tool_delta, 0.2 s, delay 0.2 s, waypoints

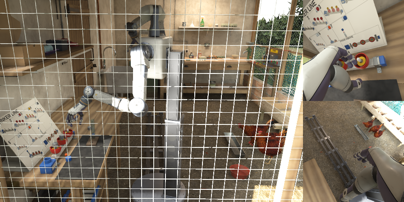R -141 221 2012, -33 92 19, 82 18 55, 96, tips 15 -12 123, 21 106 124, 4 106 125, -13 107 122, -28 104 102. L -469 597 1381, 0 100 0, 93 0 38, 38, tips 16 -21 124, 24 -74 125, 6 -73 125, -10 -40 66, -21 -39 59. Base. Camera 1571, 0 31 95, 100 -1 0

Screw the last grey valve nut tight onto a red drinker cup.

R500500500501502500500 L578557509500500490499t500500500i500500500m500500499r500500500l500499500 B500500500
